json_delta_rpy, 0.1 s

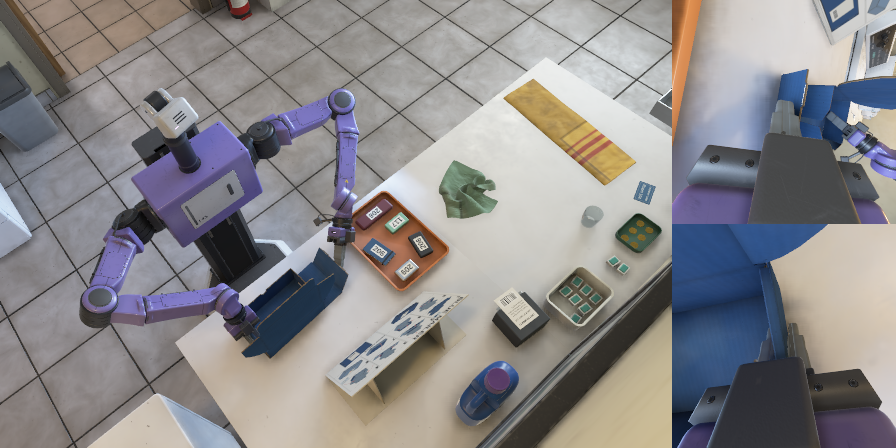R 505 -160 25, 49 2 -87, 6 -100 1, 14. L 481 203 56, 55 -62 -56, 5 -64 76, 0. Base. Camera 1125 -175 1637, -42 26 -87, 63 77 -8

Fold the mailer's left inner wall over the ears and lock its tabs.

{"right": {"grip": 0.13}, "left": {"position": {"x": 0.3, "y": -6.3, "z": 5.0}, "rotation": {"roll": -1.7, "pitch": -0.1, "yaw": 0.2}}}
